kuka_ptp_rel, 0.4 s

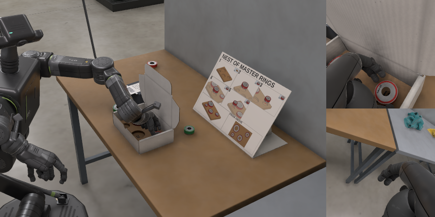R joints 120 118 -74 138 96 -85 20, 281 -422 157, 0 0 -100, 100 0 0, 76, tips 15 1 124, 24 92 126, 6 92 126, -10 40 66, -22 40 59. L joints 100 -7 -97 61 58 -110 159, 612 -12 35, 40 -2 -91, -5 -100 0, 49, tips 15 -14 125, 24 -79 126, 7 -77 124, -10 -41 60, -22 -41 54. Torso joints 171. Base. Camera 644 -1315 981, 0 84 -54, 100 0 0

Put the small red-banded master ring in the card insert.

R: PTP_REL {A1 0.03, A2 0.09, A3 -0.01, A4 0.00, A5 0.03, A6 0.01, A7 -0.08}
R: GRIP(76.0)
L: PTP_REL {A1 2.75, A2 0.04, A3 2.22, A4 0.41, A5 0.91, A6 -2.56, A7 -1.57}
L: GRIP(52.7)
L: SET_middle({middle_x -0.4, middle_y 0.3, middle_z -0.3})
L: SET_ring({ring_x 0.1, ring_y -0.2, ring_z 0.8})
L: SET_little({little_x 0.3, little_y 0.8, little_z 1.8})
